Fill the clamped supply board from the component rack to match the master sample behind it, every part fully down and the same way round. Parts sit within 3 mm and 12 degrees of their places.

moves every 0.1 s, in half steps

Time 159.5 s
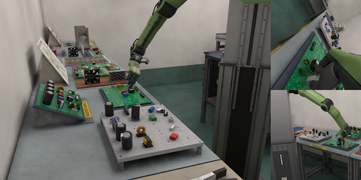C519 R493604573454588487522497402003t517534624i518559626m506545562r490543556e545503589

R501496503t499498500i500502500
R502490501500498496500t499497500i500503500
R500482500501498491500t500497500
R497472501501498487500i500502500
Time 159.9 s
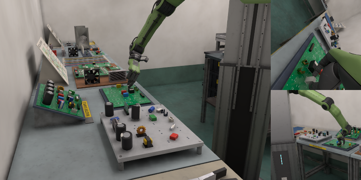C519 R493602573458590487522497403008t517531624i518562626m506545562r490543556e544500590

R496464500502496482500t500499500i499502500m500499504r500498504
R498472499501498487500t499499500i498502499m500499506r500499505
Rr500499505
Ri498501500m500500506r500499505
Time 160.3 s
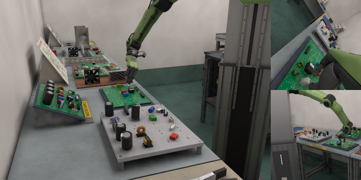C519 R493598573465593487523495403009t516530624i516564625m506544568r490542561e540494591

Rm500500503r500499505
R498498499t499494500i499506500m500500502r500499504
R490494496503504495500t499490501i500508500m500500502
R480488490504508490500
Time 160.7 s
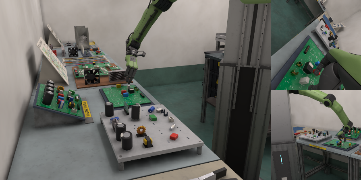C519 R491597573467594489522496402019t515523624i515571625m506544572r490540566e539494591

R476486478503516483500t500495500i500504500m500500502
R477488465501522479500m500500502
R485492453498526477500
R492496445495526478500m500499501
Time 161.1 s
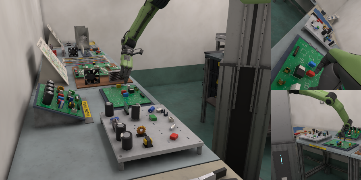C519 R488595565480598493505494400023t515520624i515573625m506544574r490540566e534490589

R497498441492526479500
R502500440492526479500
R503500438492526479500
R504498437489526479500
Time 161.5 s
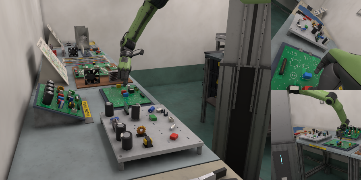C519 R489595552493599490485489402023t515520624i515573625m507543574r490540566e532490587

R504496437489526479500
R504496441489526479500
R506494442489526479500
R507494443489526479500
